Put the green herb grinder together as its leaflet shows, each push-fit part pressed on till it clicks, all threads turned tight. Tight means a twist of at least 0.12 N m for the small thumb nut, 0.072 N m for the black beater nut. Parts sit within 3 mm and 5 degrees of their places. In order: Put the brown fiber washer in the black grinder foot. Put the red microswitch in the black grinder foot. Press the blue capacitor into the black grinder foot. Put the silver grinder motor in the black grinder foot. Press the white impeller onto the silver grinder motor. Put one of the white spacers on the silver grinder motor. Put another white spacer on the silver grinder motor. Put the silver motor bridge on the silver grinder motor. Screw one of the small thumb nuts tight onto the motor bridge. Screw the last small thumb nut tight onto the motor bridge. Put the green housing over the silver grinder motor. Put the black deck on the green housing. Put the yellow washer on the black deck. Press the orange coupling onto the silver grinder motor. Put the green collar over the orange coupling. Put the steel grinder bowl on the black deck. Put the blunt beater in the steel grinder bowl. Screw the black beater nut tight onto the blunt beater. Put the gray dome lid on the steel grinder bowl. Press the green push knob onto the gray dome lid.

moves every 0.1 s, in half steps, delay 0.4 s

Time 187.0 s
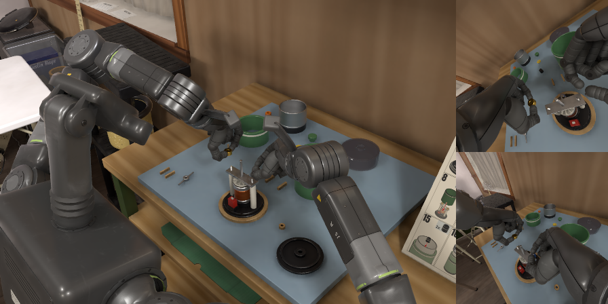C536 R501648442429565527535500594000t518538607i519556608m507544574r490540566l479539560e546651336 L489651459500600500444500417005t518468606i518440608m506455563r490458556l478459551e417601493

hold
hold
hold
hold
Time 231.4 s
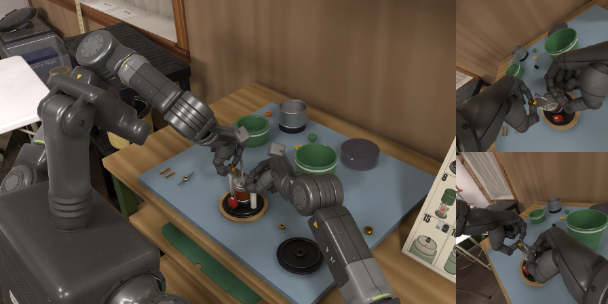C536 R498658444423557530536499593000t519540605i519553605m507544565r490542559l478540553e544658335 L489657454500600500449500414004t517465606i518438609m507456570r490459563l479460556e423602491

Lt500490497i500510496
Lt497498500i502502500
Lt496501500i502499500
Lt496503500i503497500
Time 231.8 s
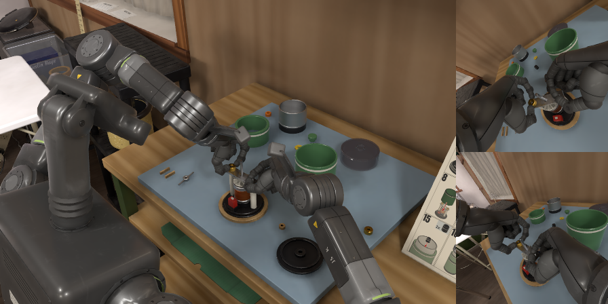C536 R498658444423557530536499593000t519540605i519553605m507544565r490542559l478540553e544658335 L490657454500600500449500414001t510464606i525440609m507456570r490459563l479460556e423602491

Lt499504500i501496500
Lt505504500i496495500
Lt511504499i490495499
Lt512503499i489496499
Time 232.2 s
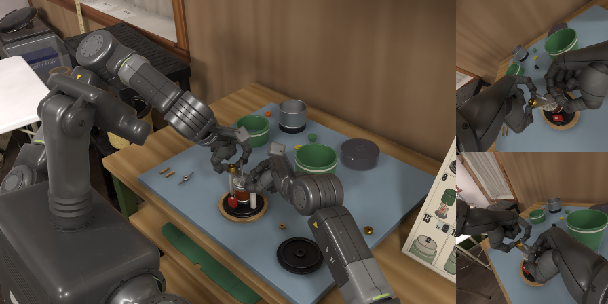C536 R498658444423557530536499593000t519540605i519553605m507544565r490542559l478540553e544658335 L489657454500600500449500414000t506463606i529441608m507456570r490459563l479460556e423602491

Lt509501499i493500499
Lt504497499i498505499
Lt501492498i501509498
Lt500491498i501510498
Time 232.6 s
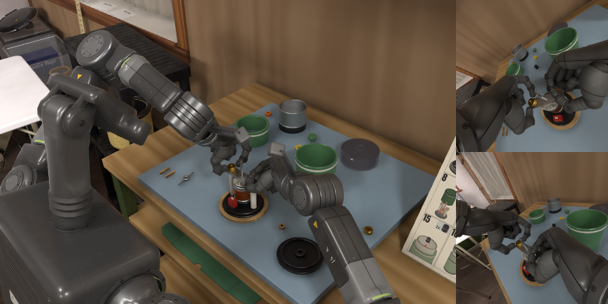C536 R498658444423557530536499593000t519540605i519553605m507544565r490542559l478540553e544658335 L489657454500600500449500414007t510467606i525435608m507456570r490459563l479460556e423602491

Lt498492498
hold
L498502500t497492497i502508496
Lt497492497i504509496
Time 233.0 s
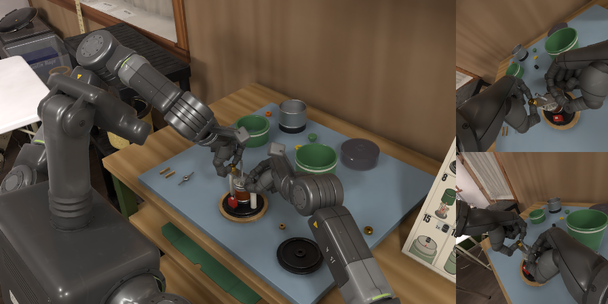C536 R498658444423557530536499593000t519540605i519553605m507544565r490542559l478540553e544658335 L489657454500600500449500414005t519466605i518438607m507456570r490459563l479460556e423602491

Lt496491497
Li503510496
Lt498490497i502511496
Lt499489497
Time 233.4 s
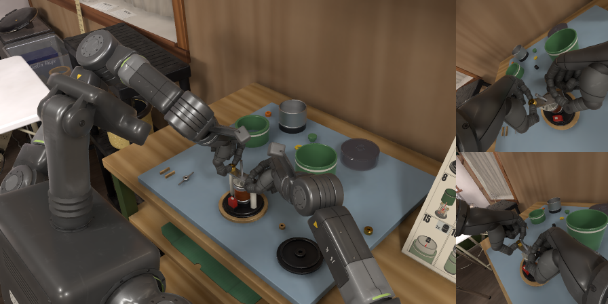C536 R498658444423557530536499593000t519540605i519553605m507544565r490542559l478540553e544658335 L490657454500600500449500414004t517466606i518438609m507456570r490459563l479460556e423602491

hold
Lt497499499i502500499
Lt495502499i502498499
Lt496504500i502497500
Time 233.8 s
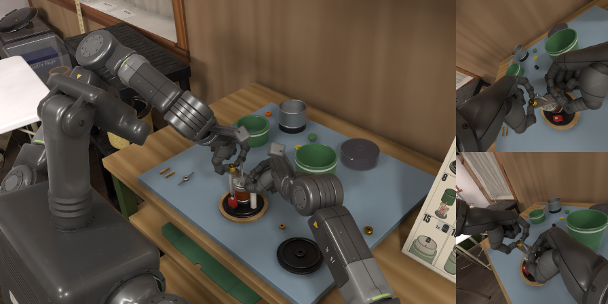C536 R498658444423557530536499593000t519540605i519553605m507544565r490542559l478540553e544658335 L490656454500600500449500414001t510464606i526441609m507456570r490459563l479460556e423602491

Lt502505500i498495500
Lt509504500i493494500
Lt513504500i489495500
Lt510502500i491498500
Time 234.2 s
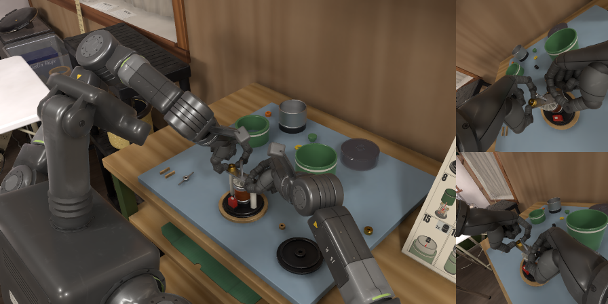C536 R498658444423557530536499593000t519540605i519553605m507544565r490542559l478540553e544658335 L489657454500600500449500414000t505463605i529440608m507456570r490459563l479460556e423603491

Lt506498499i496503499
Lt502494498i500508498
Lt500491498i501511498
Lt498492498i501509497
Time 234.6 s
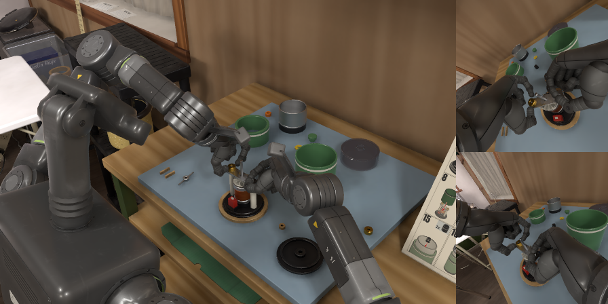C536 R498658444423557530536499593000t519540605i519553605m507544565r490542559l478540553e544658335 L489657454500600500449500414009t515469606i520434608m507456570r490459563l479460556e423603491

hold
Lt498492497i502508496
Lt497492497i503509496
Lt497491497i504509496
